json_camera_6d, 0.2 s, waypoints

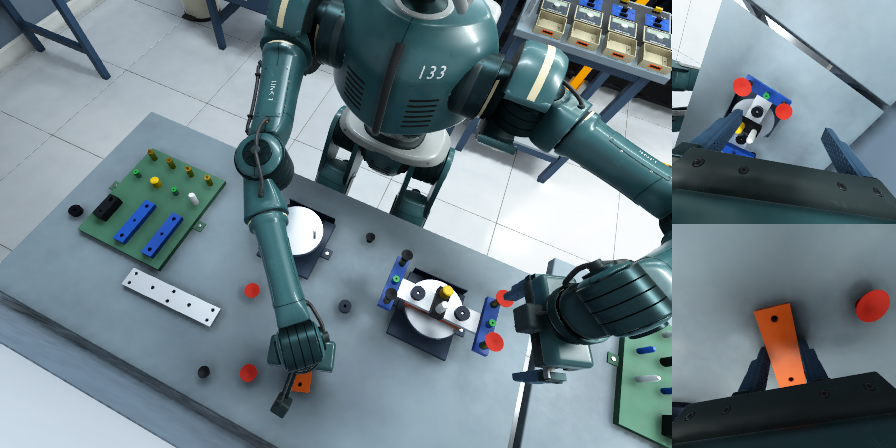R -65 267 696, -6 44 90, -99 -12 -1, 39. L 279 170 540, -5 45 89, -11 88 -45, 110. Base. Camera 757, 6 -46 -89
{"right": {"position": [-0.065, 0.267, 0.696], "rotation": [-0.107, 0.890, -0.443, -0.992, -0.122, -0.007], "gripper": 0.039}, "left": {"position": [0.279, 0.170, 0.540], "rotation": [0.993, 0.117, -0.007, -0.108, 0.884, -0.454], "gripper": 0.110}, "base": [0.000, 0.000, 0.000]}

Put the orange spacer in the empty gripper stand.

{"right": {"position": [-0.065, 0.261, 0.689], "rotation": [-0.093, 0.890, -0.447, -0.994, -0.112, -0.016], "gripper": 0.028}, "left": {"position": [0.279, 0.170, 0.540], "rotation": [0.993, 0.117, -0.007, -0.108, 0.884, -0.454], "gripper": 0.110}, "base": [0.000, 0.000, 0.000]}
